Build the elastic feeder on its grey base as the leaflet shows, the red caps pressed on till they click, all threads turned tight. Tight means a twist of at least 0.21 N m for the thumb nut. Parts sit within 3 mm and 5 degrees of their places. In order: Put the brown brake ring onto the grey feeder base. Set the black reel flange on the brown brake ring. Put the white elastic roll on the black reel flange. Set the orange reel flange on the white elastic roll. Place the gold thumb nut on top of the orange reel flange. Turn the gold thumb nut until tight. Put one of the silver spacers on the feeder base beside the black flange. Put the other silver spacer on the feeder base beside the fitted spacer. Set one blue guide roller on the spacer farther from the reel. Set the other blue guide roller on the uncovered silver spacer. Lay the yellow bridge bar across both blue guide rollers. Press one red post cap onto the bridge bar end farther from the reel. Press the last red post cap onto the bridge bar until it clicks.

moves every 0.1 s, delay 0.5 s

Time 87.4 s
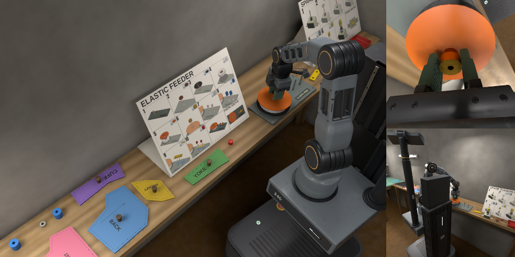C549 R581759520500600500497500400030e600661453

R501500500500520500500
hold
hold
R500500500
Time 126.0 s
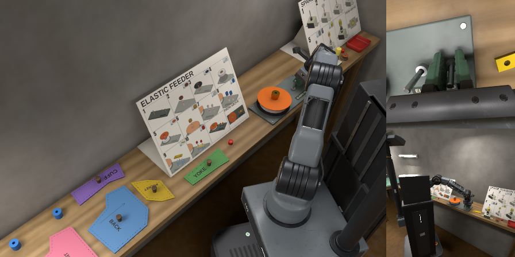C549 R613771554477594526571499570023e600692468

R500492500
R500483500
R500471500
R499463498500500500519
R494461492
R488465483500501500500
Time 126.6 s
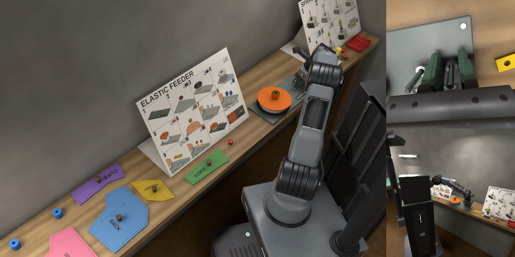C549 R613770554477594526571499570025e600691468

R481474472499502500500
R475483462499502500500
R471487458500502500500
R469488457500503500500
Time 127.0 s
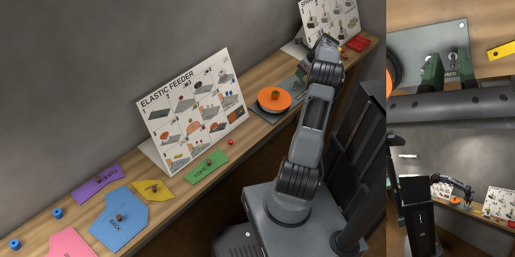C549 R612755553477594526571498570025e598685463

R468488457499503501500
R468488457499502501500
R469487457499503500500
R468487456499503500500
